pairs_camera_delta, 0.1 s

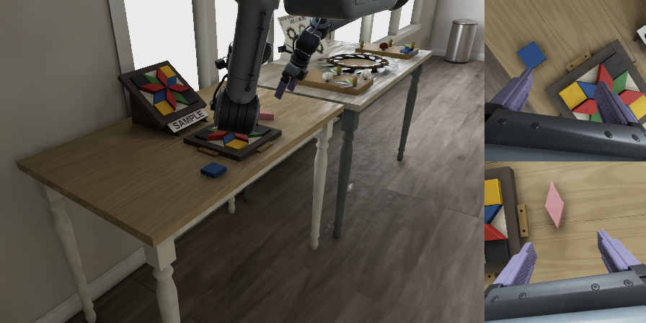R 164 -271 1493, -32 71 63, 54 -41 73, 94. L -47 -155 1212, -43 82 37, -15 -47 87, 94. Base. Camera 603, -2 -88 -48

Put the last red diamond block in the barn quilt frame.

done
